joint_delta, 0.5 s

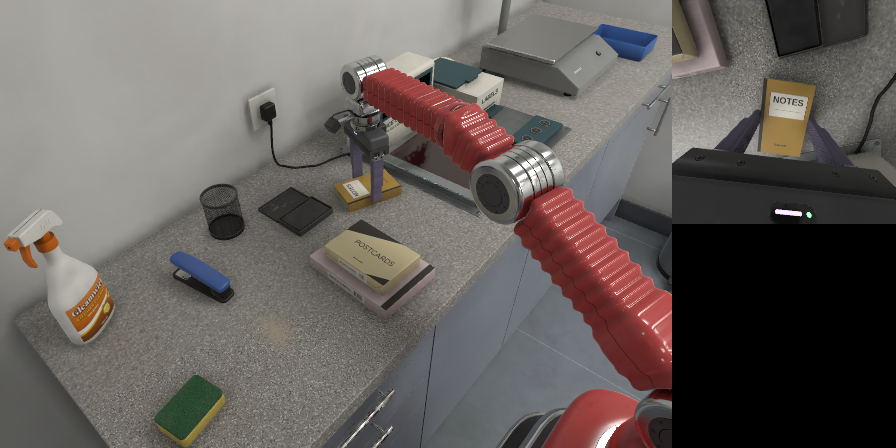R joints 14 59 33 0 88 -82, 761 -187 938, -1 0 -100, 93 -37 0, 85. Camera 128 548 1677, 53 -53 -66, -73 -68 -5

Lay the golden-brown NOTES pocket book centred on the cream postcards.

R500550317502630519494
